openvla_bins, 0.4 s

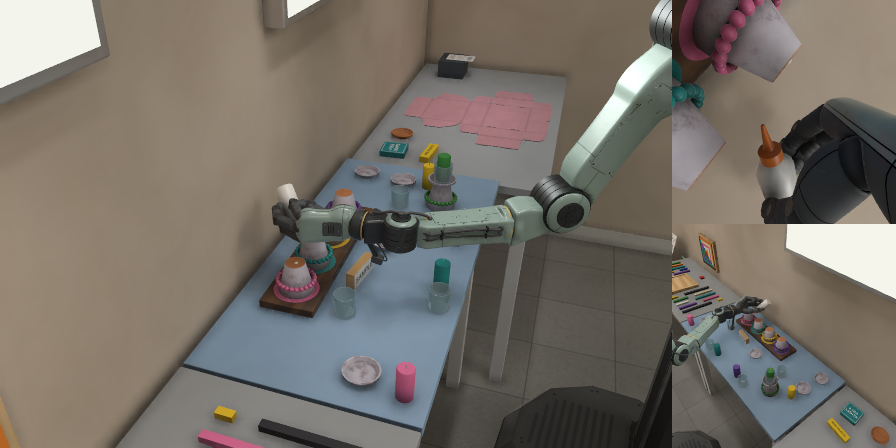R -96 -34 1419, -54 -45 71, -84 29 -45, 37, tips 20 28 148, 31 84 150, 8 84 150, -13 51 67. Base. Camera 1699, -1 -85 -52

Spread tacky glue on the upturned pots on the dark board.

143 119 165 129 146 139 48 128 128 128 128 128 128 128 128 128 128 128 128 128 128 128
